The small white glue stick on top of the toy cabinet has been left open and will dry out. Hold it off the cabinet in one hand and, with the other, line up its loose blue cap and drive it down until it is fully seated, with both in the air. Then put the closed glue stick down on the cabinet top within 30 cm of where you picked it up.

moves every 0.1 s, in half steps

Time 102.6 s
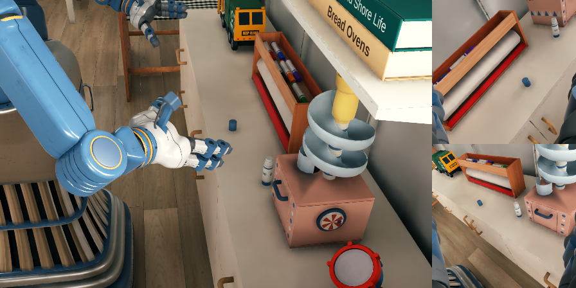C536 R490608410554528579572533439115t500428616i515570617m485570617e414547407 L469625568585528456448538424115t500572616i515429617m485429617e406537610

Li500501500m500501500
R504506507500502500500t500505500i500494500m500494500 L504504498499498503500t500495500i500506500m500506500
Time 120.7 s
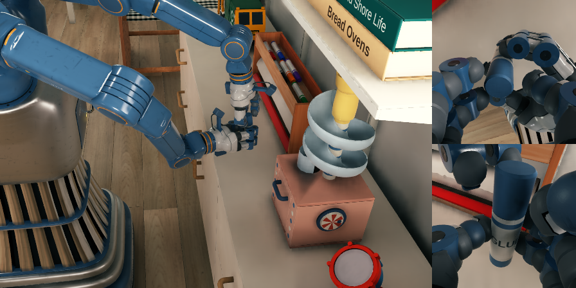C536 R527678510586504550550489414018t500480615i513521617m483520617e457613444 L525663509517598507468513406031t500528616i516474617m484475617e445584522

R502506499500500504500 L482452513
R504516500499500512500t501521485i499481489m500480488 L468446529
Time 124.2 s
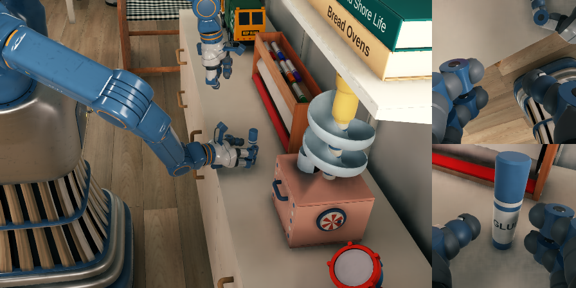C536 R525690506584519550552496414040t500468616i515530617m485531617e457615444 L506647531517598507468513406031t500527616i515474617m484474618e434548526

R448480463
R447472459
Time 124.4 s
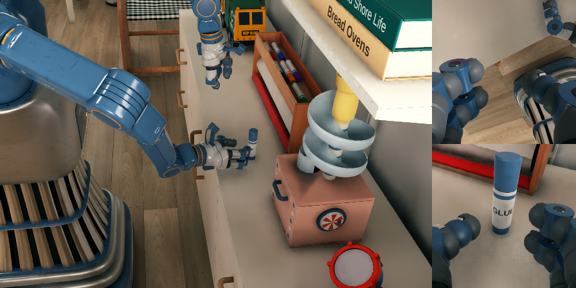C536 R520689503584519550551496414040t500468616i515530617m485531617e456612439 L506647531517598507468513406031t500527616i515474617m484474618e434548526

R448466457
R450464457
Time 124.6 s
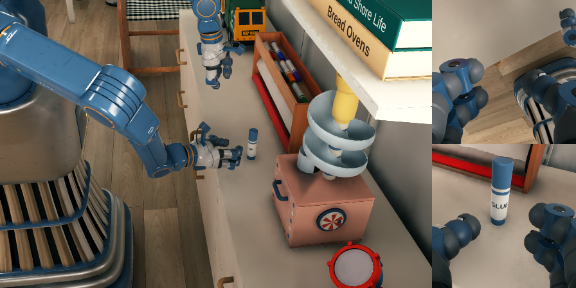C536 R513684497584520550551496414040t500468616i515530617m485531617e454608434 L506647531517598507468513406031t500527616i515474617m484474618e434548526

R461470466
R474478475
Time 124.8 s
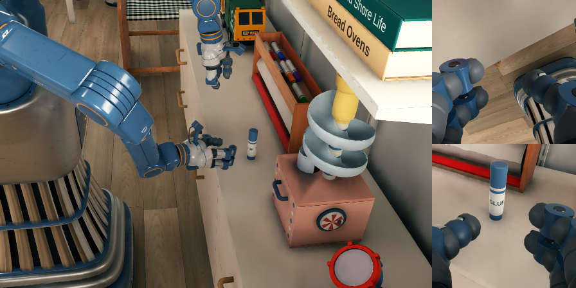C536 R509681493584520550551496414040t500468616i515530617m485531617e453604430 L506647531517598507468513406031t500527616i515474617m484474618e434548526

R487488486
R494494496
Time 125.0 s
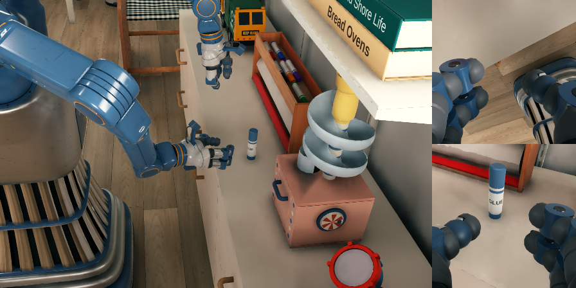C536 R508680492584519550552496414040t500468616i515530617m485531617e452602428 L506647531517598507468513406031t500527616i515474617m484474618e434548526

R499498498
hold
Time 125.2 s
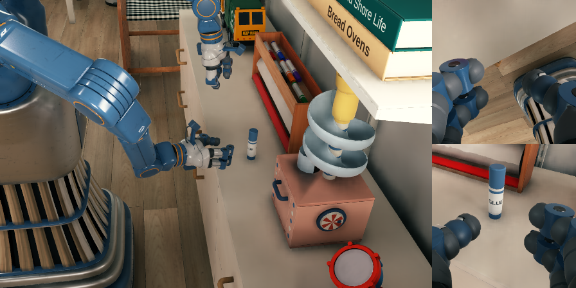C536 R508680492584519550552496414040t500468616i515530617m485531617e452602428 L506647531517598507468513406031t500527616i515474617m484474618e434548526

R500500500
hold
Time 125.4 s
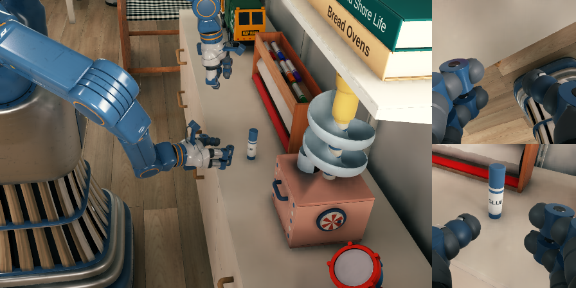C536 R508680492584519550552496414040t500468616i515530617m485531617e452602428 L506647531517598507468513406031t500527616i515474617m484474618e434548526

hold
hold
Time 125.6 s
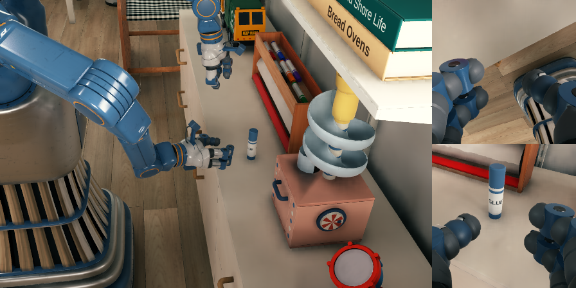C536 R508680492584519550552496414040t500468616i515530617m485531617e452602428 L506647531517598507468513406031t500527616i515474617m484474618e434548526

hold
hold
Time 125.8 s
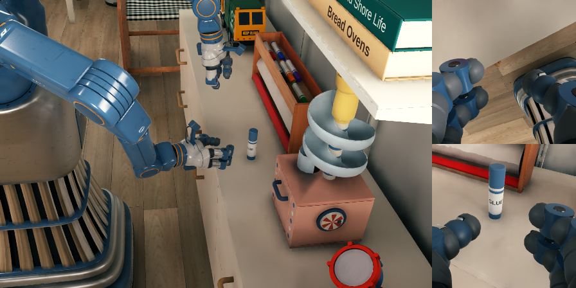C536 R508680492584519550552496414040t500468616i515530617m485531617e452602428 L506647531517598507468513406031t500527616i515474617m484474618e434548526

done
